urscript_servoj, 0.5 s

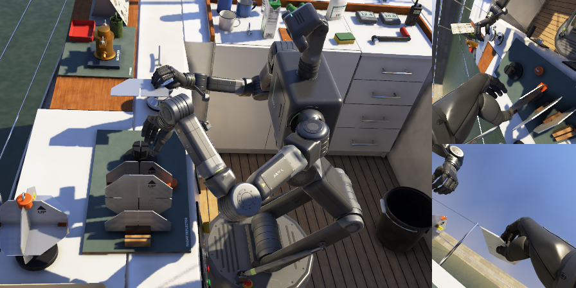R joints 0 31 -3 114 -22 18 54, 495 -203 210, 87 46 -19, 12 17 98, 0, tips 17 35 125, 21 46 116, 5 46 113, -11 44 113, -22 45 101. L joints 82 44 -50 100 89 -92 -47, 498 188 279, 36 21 -91, 1 97 23, 40, tips 15 -19 124, 21 -74 125, 4 -74 125, -12 -75 122, -27 -77 109. Torso joints 273. Base. Camera 530 1277 1359, -14 -71 -69, -99 9 11
servoj([0.0042, 0.5399, -0.0558, 1.9941, -0.3820, 0.3096, 0.9394]) # right
rq_move(255) # right
set_thumb([0.017, 0.035, 0.125]) # right
set_index([0.021, 0.046, 0.116]) # right
set_middle([0.005, 0.046, 0.113]) # right
set_ring([-0.011, 0.044, 0.113]) # right
set_little([-0.022, 0.045, 0.101]) # right
servoj([1.4291, 0.7614, -0.8795, 1.7460, 1.5459, -1.6115, -0.8138]) # left
rq_move(149) # left
set_thumb([0.015, -0.019, 0.124]) # left
set_index([0.021, -0.074, 0.125]) # left
set_middle([0.004, -0.074, 0.125]) # left
set_ring([-0.012, -0.075, 0.122]) # left
set_little([-0.027, -0.077, 0.109]) # left
set_torso([0.273])
set_base([0.000, 0.000, 0.0000])

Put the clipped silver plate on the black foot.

servoj([0.0042, 0.5386, -0.0550, 1.9937, -0.3821, 0.3115, 0.9382]) # right
set_thumb([0.020, 0.073, 0.107]) # right
set_index([0.019, 0.033, 0.106]) # right
set_middle([0.005, 0.033, 0.102]) # right
set_ring([-0.011, 0.044, 0.114]) # right
servoj([1.2902, 0.7901, -0.9057, 1.7738, 1.4712, -1.4932, -0.8617]) # left
rq_move(150) # left
set_middle([0.004, -0.075, 0.125]) # left
set_base([0.000, 0.000, -0.0001])
